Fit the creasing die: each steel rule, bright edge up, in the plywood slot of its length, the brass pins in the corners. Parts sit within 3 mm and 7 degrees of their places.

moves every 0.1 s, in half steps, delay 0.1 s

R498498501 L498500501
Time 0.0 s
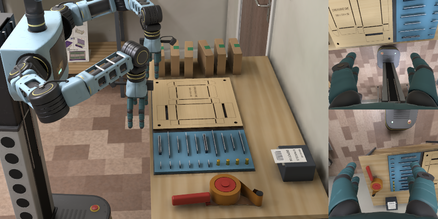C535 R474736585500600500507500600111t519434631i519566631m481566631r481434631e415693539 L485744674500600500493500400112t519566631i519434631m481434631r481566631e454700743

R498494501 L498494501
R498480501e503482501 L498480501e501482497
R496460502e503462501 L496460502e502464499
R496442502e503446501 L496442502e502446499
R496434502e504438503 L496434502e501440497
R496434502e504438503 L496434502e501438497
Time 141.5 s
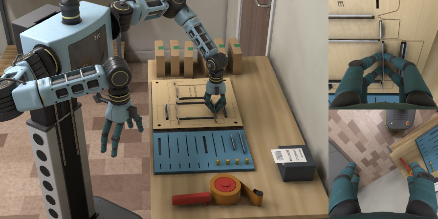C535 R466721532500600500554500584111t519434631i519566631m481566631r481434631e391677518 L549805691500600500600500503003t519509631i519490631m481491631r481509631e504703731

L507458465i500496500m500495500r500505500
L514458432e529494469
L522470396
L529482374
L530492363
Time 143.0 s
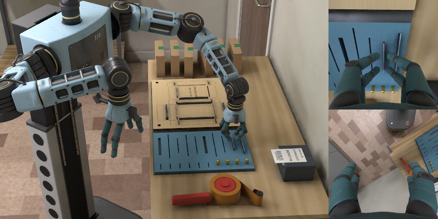C535 R466721532500600500554500584111t519434631i519566631m481566631r481434631e391677518 L562800634500600500600500504014t519515631i519485631m481485631r481515631e521709689

hold
hold
hold
L496508502
L496514502t500496500i500504500m500506499r500495500
L498520501m500506499
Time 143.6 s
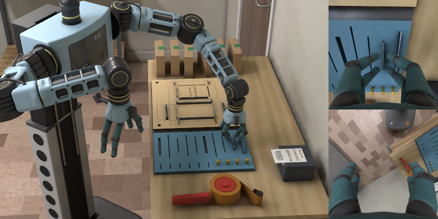C535 R466721532500600500554500584111t519434631i519566631m481566631r481434631e391677518 L562801634500600500600500504014t519515631i519485631m481485631r481515631e521710688

L499520503m500505500
L499516503t500496500i500504500m500504500r500495500
L499512503t500496500i500504500m500504500r500495500
Lt500496500m500505500r500495500
Lt500496500i500504500r500496500
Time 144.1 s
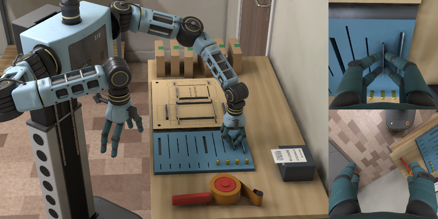C535 R466721532500600500554500584111t519434631i519566631m481566631r481434631e391677518 L562805634500600500600500504003t519509631i519490631m481491631r481509631e520712686

Lt500498501i500504501m500499500r500501500
Lt500498499i500503499m500505498r500495498
L498498501t500492496i500512494m500515493r500485493e503494492
L498494501t500486492i500521487m500524487r500476487
L498480501t500485492i500523486m500525485r500475485
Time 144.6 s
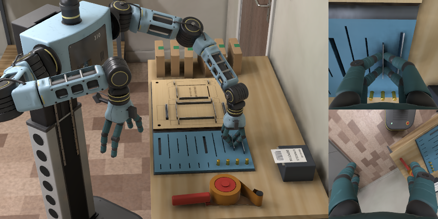C535 R466721532500600500554500584111t519434631i519566631m481566631r481434631e391677518 L562805634500600500600500504000t519507631i519493631m481493631r481507631e520712686

L497464504
L493450522t500486492
L490444546
L482454582
L478468613
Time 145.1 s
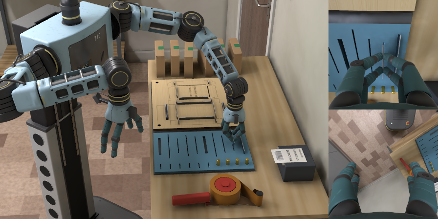C535 R466721532500600500554500584111t519434631i519566631m481566631r481434631e391677518 L562800635500600500600500504000t519506630i519494630m481494631r481506631e521707691

L475484635
L473492643
L472498645
L470498646
L470500646
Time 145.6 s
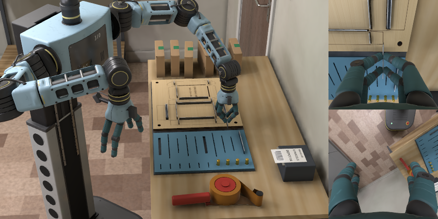C535 R466721532500600500554500584111t519434631i519566631m481566631r481434631e391677518 L558795661501600500600499504000t519506630i519494630m481494631r481506631e515703714

L470498646
L470498646
L470498646
L470500646
L471500644
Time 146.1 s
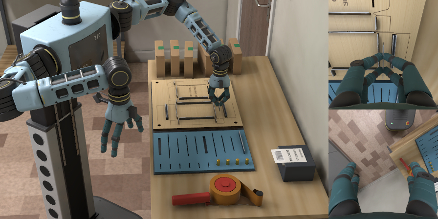C535 R466721532500600500554500584111t519434631i519566631m481566631r481434631e391677518 L552795691500600500600500504000t519506630i519494630m481494631r481506631e502700734

L473500643
L472500641
L475504626
L479510603
L486518568
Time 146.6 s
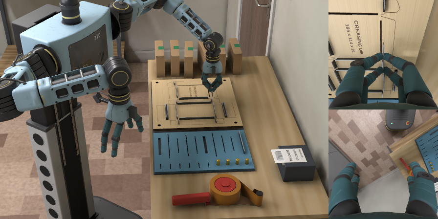C535 R466720532500600500554500584111t519434631i519566631m481566631r481434631e391677518 L547795719500600500600500504000t519506630i519494630m481494631r481506631e488697744

L492522536
L496522513
L496518502
hold
L497504499
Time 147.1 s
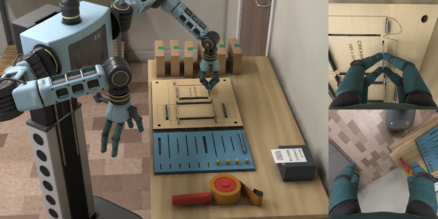C535 R466721532500600500554500584111t519434631i519566631m481566631r481434631e391677518 L546799728500600500600500504000t519506630i519494630m481494631r481506631e488697745

hold
hold
hold
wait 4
L498500496
L498504496t500487493i500522486
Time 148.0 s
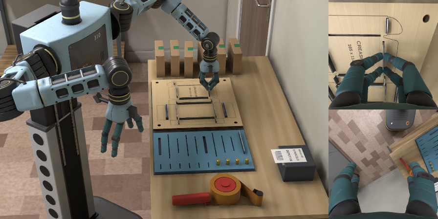C535 R466721532500600500554500584111t519434631i519566631m481566631r481434631e391677518 L546800728500600500600500504000t519506630i519494630m481494631r481506631e488697744

L499508498
L497510499
L497512499
L497512499
L497512499
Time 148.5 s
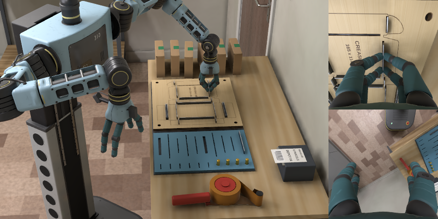C535 R466721532500600500554500584111t519434631i519566631m481566631r481434631e391677518 L546802727500600500600500504000t519506630i519494630m481494631r481506631e489698744

L498510501
L498506501
hold
L497500499
hold
hold
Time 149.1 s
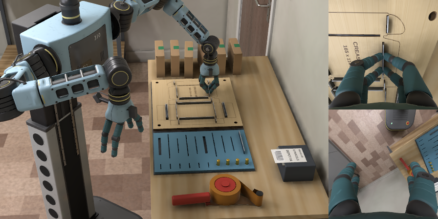C535 R466721532500600500554500584111t519434631i519566631m481566631r481434631e391677518 L546804728500600500600500504000t519506630i519494630m481494631r481506631e490698743

L497500499t500493497i500512494m500513493r500487493
Lt500499500i500499500m500499500r500499500
Lt500502500i500498500m500498500r500502500
Lt500504500i500496500m500496500r500504500
L497482499t500507500i500494500m500494500r500508500
L499468494t500507500i500494500m500494499r500508499
L508458467t500505501m500496500r500505500
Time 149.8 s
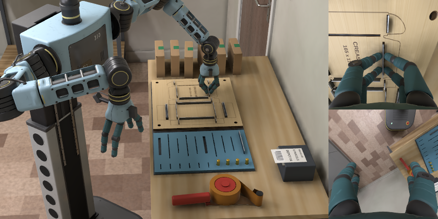C535 R466721532500600500554500584111t519434631i519566631m481566631r481434631e391677518 L546804727500600500600500504005t519510630i519489630m481489631r481510631e490698743

L516460435m500498500
L527470400
L534484379
L538492365
L538496361e575512441
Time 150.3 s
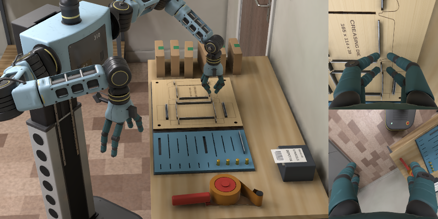C535 R466720532500600500554500584111t519434631i519566631m481566631r481434631e391677518 L550798714500600500600500504014t519515631i519485631m481485631r481515631e493698741

L537498359
L538496361
L538496361
L538496361
L537498359
